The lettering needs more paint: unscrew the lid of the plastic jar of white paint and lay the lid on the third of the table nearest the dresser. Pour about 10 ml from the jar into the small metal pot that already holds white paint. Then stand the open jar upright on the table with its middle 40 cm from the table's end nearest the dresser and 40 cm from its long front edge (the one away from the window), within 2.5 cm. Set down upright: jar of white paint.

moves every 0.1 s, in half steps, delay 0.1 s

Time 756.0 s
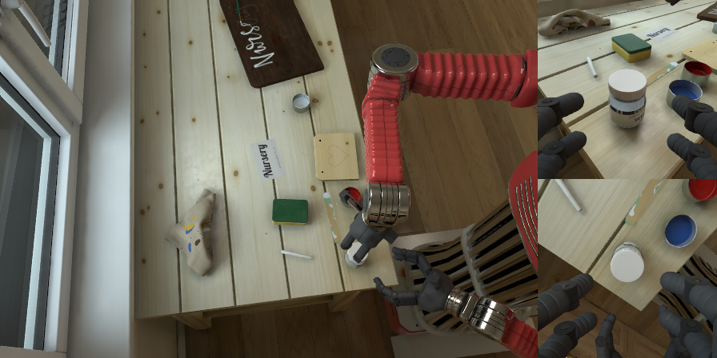C566 R545745322500600500572500569054t518465647i518535647m482535647r482465647e559699401 L562768310424537553557500582071t518544647i518456647m482456647r482544647e676778246

R500498500500612500500 L459542530
R500498500500610500500 L452546535
R502498499500612500500 L453542533
R503498501501610502500 L462528527
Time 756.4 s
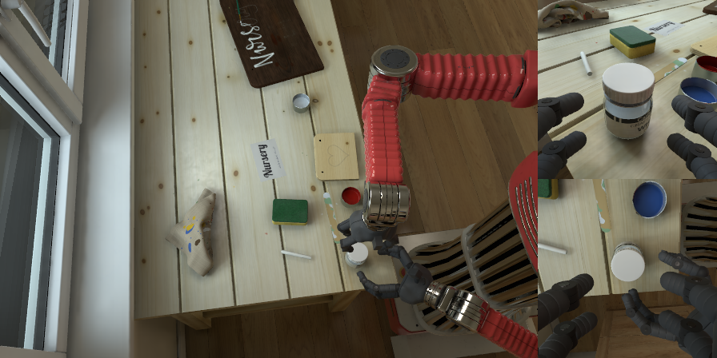C566 R545745321500600500600500498054t518465647i518535647m482535647r482465647e559700401 L553778316424537553557500582071t518544647i518456647m482456647r482544647e670779251

R503496501501614502500 L467520524
R500496500500612500500 L473512519
R500498500500612500500 L484504512
R500498500500606500500 L495500504
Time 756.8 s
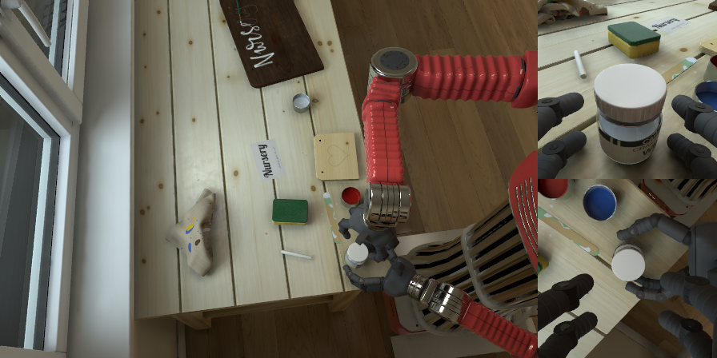C566 R544745322500600500567500425054t518465647i518535647m482535647r482465647e559701401 L546782321424537553557500582071t518544647i518456647m482456647r482544647e663780255

R503498501500568500500
hold
hold
R502496499
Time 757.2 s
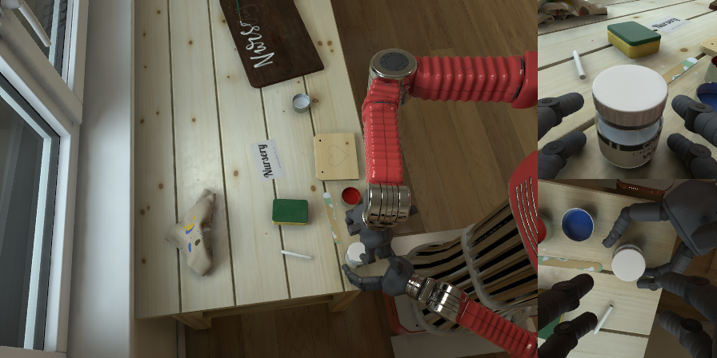C566 R545745322500600501532501405054t518465647i518535647m482535647r482465647e559702400 L546782321424537553557500582071t518544647i518456647m482456647r482544647e663781256

R502496499
hold
R502510499 Lt500497500i500503500m500503500r500497500
R502534499 Lt500493500i500507500m500507500r500493500
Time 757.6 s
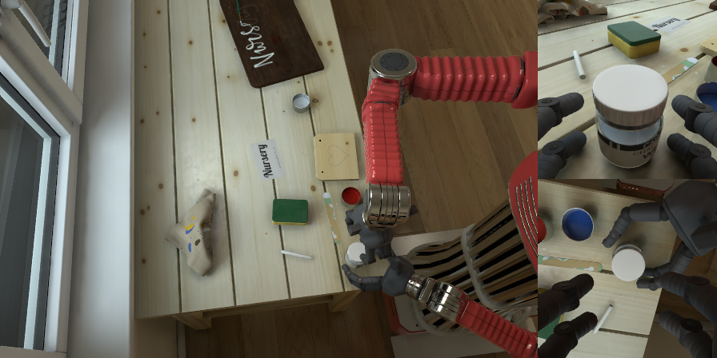C566 R545745322500600501532501405054t518465647i518535647m482535647r482465647e559702400 L546782321424537553557500582071t518544647i518456647m482456647r482544647e663781256

R504562498 Lt500490500i500510500m500510500r500490500
R504582498498500501500 L502500499t500489500i500511500m500511500r500489500
R504584500 Lt500489500i500512500m500512500r500488500
R504570500 Lt500499500i500502500m500502500r500498500
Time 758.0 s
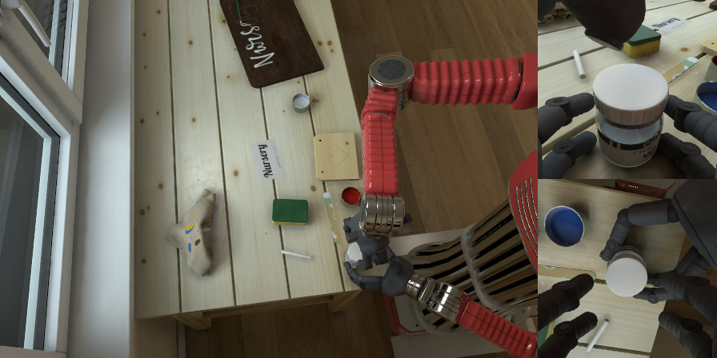C566 R545760321500600500532500405054t518465647i518535647m482535647r482465647e560708401 L546782321424537553557500582049t518532647i518467647m482467647r482533647e663780256

R504554500 Lt500491498i500513497m500514497r500487497
R502540499 Lt500482494i500526491m500528491r500473491
R500528500 Lt500475490i500534486m500536485r500464485
Lt500476491m500535486r500465486
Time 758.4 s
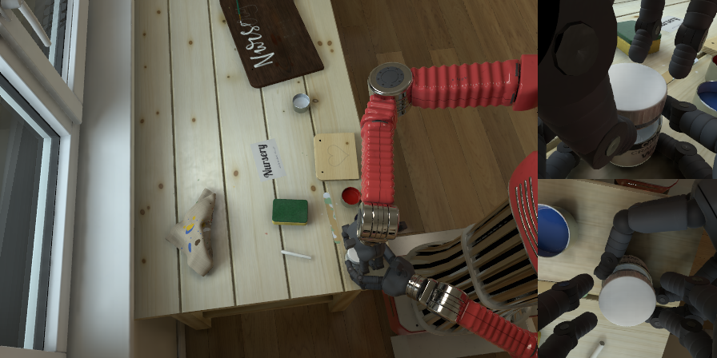C566 R545771321500600500532500405054t518465647i518535647m482535647r482465647e562715401 L546782321424537553557500582042t519529646i518471646m482470646r482530646e663780256

Lt500477492i500532487r500466487
hold
hold
Rt500504500i500496500m500496500r500504500
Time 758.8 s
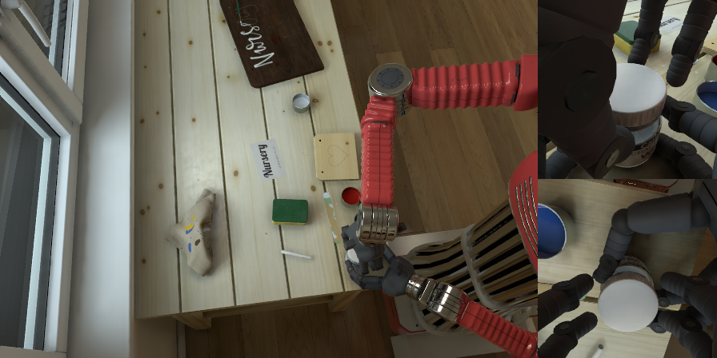C566 R545772321500600500532500405054t518465647i518535647m482535647r482465647e562716401 L546782321424537553557500582041t519528646i518471646m482470646r482530646e663780256

Rt500507500i500493500m500493500r500507500
R501500502t500510500i500490500m500490500r500510500
Rt500511500i500489500m500489500r500511500
R502498499t500506500i500494500m500495500r500506500
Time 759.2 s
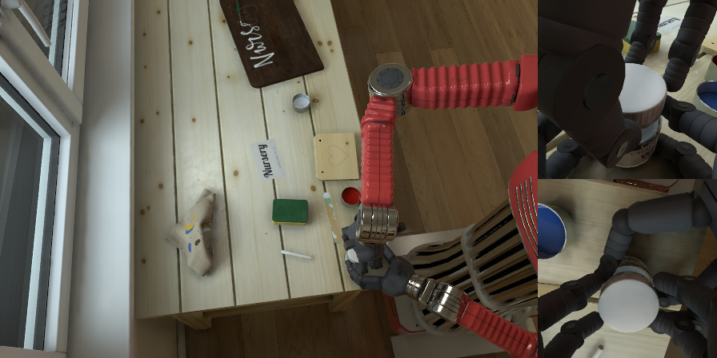C566 R545772321500600500532500405037t518474647i518527647m482527647r482473647e562716401 L546782321424537553557500582041t519528646i518471646m482470646r482530646e663780256

Rt500502500i500499500m500498500r500502500
Rt500508497i500488496m500487496r500513496
Rt500516494i500477491m500476491r500524491
R501498502500476500500t500519492i500473488m500471488r500529488
R501496502500432500500i500475490m500473489r500527489
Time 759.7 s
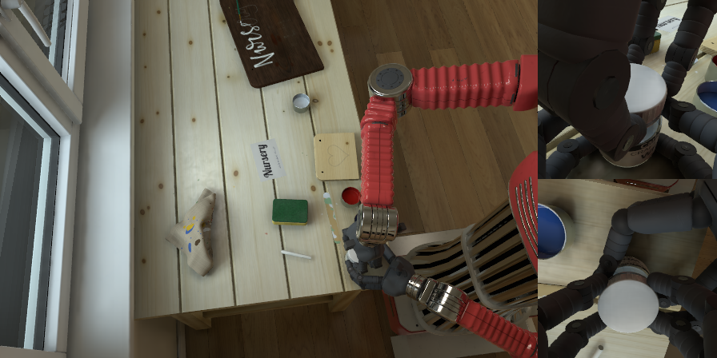C566 R545772321500600500532500405030t519478647i518523646m482525647r482476647e562716401 L546782321424537553557500582041t519528646i518471646m482470646r482530646e663780256

R503496501500398500500i500474490m500473490r500527489
R502494499500386500500t498517493i500473489m500474490r500527489 L501498502500500500500
R502494499500384500500 Li500530489m500532488r500464486
R502496499500384500500
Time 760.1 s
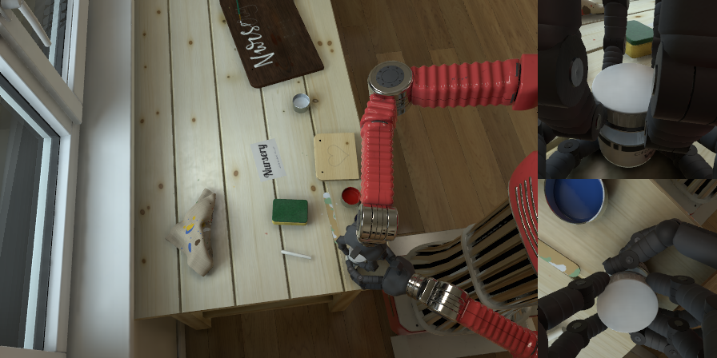C566 R545772321500600500575500433028t520479646i518523646m482523646r482477646e561713402 L546782321423537552556500583041t519529646i518473645m482471645r482531646e663781257

R502496499500386500500e496478502
R502496499500384500500t498515494i500477491m500477491r500523491
R502496499498384501500t498518493i500475490m500475490r500526489
R502496499498384501500t498516494i501477491m501477491r501524491
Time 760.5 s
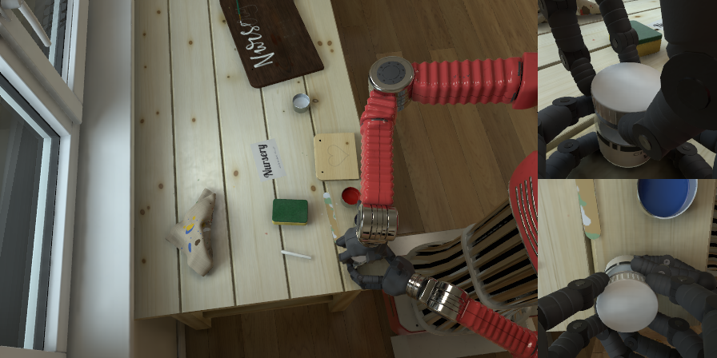C566 R545772321500600500600500510028t520479646i518522646m482523646r482477646e561709402 L546782321424537553557500582041t519529646i518472645m482471645r482531646e663780256

R502496499500388500500t499518493i501474490m501474490r501527489
R502496499500386500500t499519492i501473489m501472489r501528488
R502498499500384500500t498517494i501475491m501475491r501526490
R502498499500386500500t498519493i501473489m501473489r501528488
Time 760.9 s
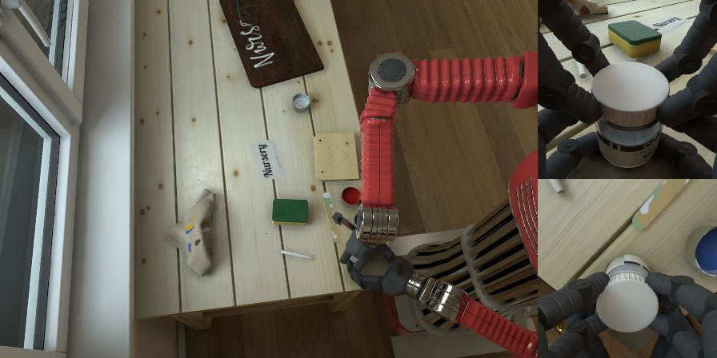C566 R545772321500600500550500587028t520479646i518522646m482523646r482477646e560707402 L546782321424538553557500582041t519529646i518472645m482471645r482531646e663780256

R502498499499384498500t498516494i501477491m501477491r501524490 L500498500500500500500
R503498501499386498500t498518493i501475490m501475490r501526489
R503498501497384499500i501474490m501474490r501527489
R503498501498384501500i501474490m501474490r501527489
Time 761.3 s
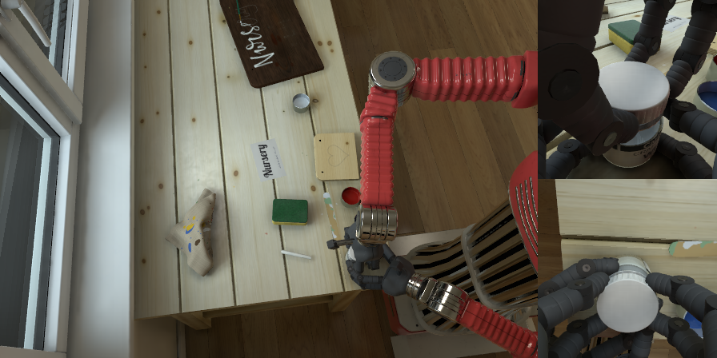C566 R545772321500600500471500596028t520479646i518522646m482523646r482477646e560705401 L546782321424538553557500582041t519529646i518472645m482471645r482531646e663780256

R503498501500388500500i501474490m501474490r501527489
R503498501500384500500i501474490m501474490r501527489
R503498501499384498500i501474490m501474490r501527489
R503498501499386498500i501474490m501474490r501527489
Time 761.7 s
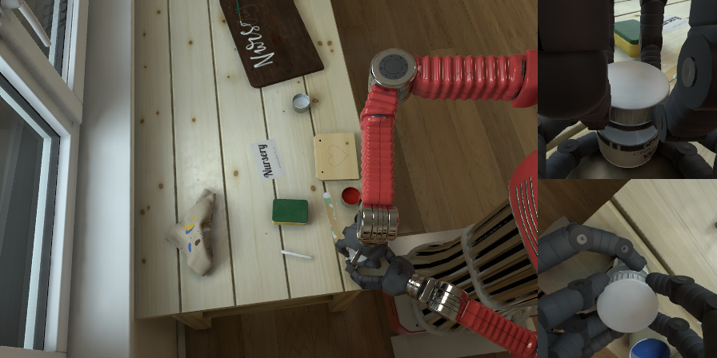C566 R545772321499600500410499543028t520479646i518522646m482523646r482477646e560703401 L546782321424538553557500582041t519529646i518472645m482471645r482531646e663780256

R502498499500386500500i501474490m501474490r501527489
R503500501500386500500i501474490m501474490r501527489e497486495
R503500501502386499500i501474490m501474490r501527489
R503500501502386499500i502474490m502474490r502527489 Lt499476491i501530489m501532488r501464485
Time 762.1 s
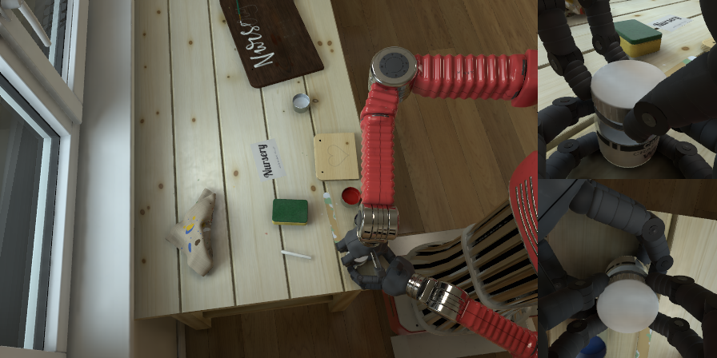C566 R545772321499600500407499462028t519479646i518522646m482523646r482477646e559701401 L546782321424538553557500582041t519529646i518472645m482471645r482531646e663780256

R500498500500410500500i502474490m502474490r502527489
R500492500500456500500i502474490m502474490r502527489
R500486500i502474490m502474490r502527489
R500480500t498516494i502478492m502477492r502524491 Li501530489m501533488r501465486
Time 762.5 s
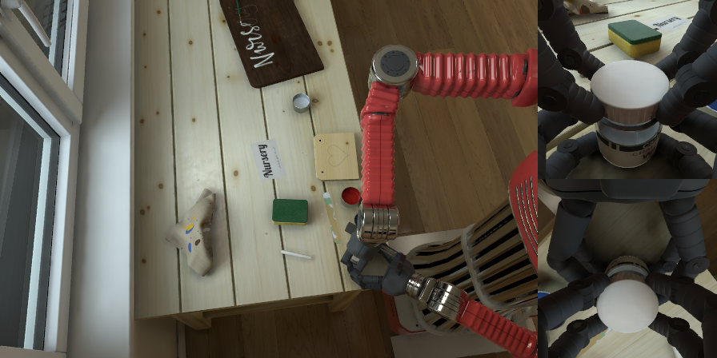C566 R545772321499600500446500416028t519479646i518522646m482523646r482477646e559699401 L546782321424538553557500582041t519529646i518472645m482470645r482530646e663780256

R501484502t498513496i502482494m502482494r502519493
R501490502500500500500i502482494m502482494r502519493
Ri502482494m502481493r502519493
Ri502482494m502481494r502519493
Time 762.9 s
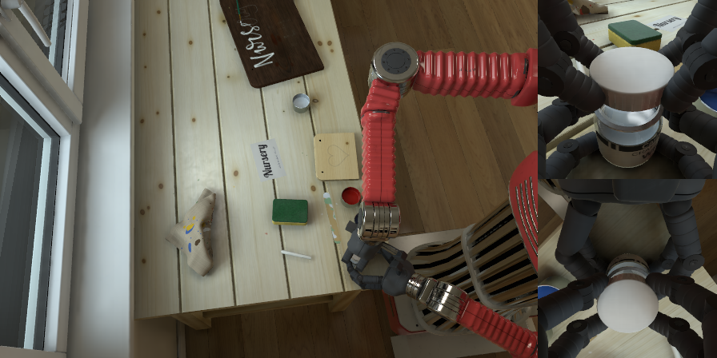C566 R545769321500600500447500416029t519478646i518523646m482524646r482477646e559698401 L546782321424538553557500582041t519528646i518472645m482470646r482530646e663780256

Ri502482494m502482494r502519493
R497486499500504500500i502482494m502482494r502519493 Lt500488497i501516496m501518496r501481495
R491462495500512500500t499513495i502483494m502482494r502519493 Lt500501500i500501500m500501500r500499500
R479454492500522500500i502483494m502482494r502519493 L502496499i500499500m500499500r500501500
R466468489500532500500i502483494m502482494r502518493
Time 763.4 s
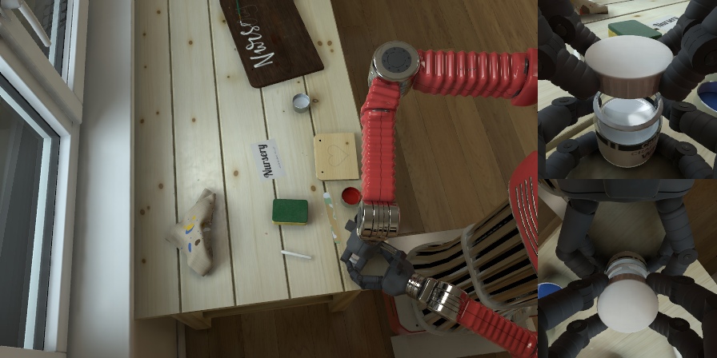C566 R544766321500600500443500418029t519478646i518523646m482524646r482477646e559696401 L546782321424538553557500582043t519529646i518471646m482469646r482531646e663780256

R458490486500538500500i502482494m502482494r502519493 Lt500500499r500500499
R453506484500538500500i502482494m502481494r502519494 Lt500501500i500500499m500500499r500501500
R453516484500538500500i502482494m502481494r502519494 L501496502t500505500i500496500m500496500r500504500
R453518484500538500500i502481493m502481493r502519493 Lt500510500i500490500m500491500r500509500
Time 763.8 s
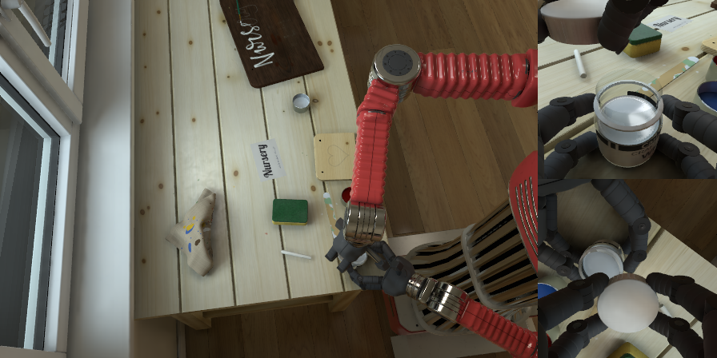C566 R536763318500600500424500434029t519478646i518523646m482524646r482477646e558695397 L546782321424538553557500582046t519531646i518469646m482468646r482533646e663780256

R451518485498538501500i502482494m502481493r502520493 L511488495t500512501i500488501m500488501r500511501
R453516484498538501500i502482494m502481493r502520493 L527474481m500492501r500508501
R453516484501538502500t498513495i503482494m503481494r503520493 L542460463499500498500
R453516484501538502500t498515494i503479492m503478492r503522491 L548450442497500497500t500501500i500498500r500501500
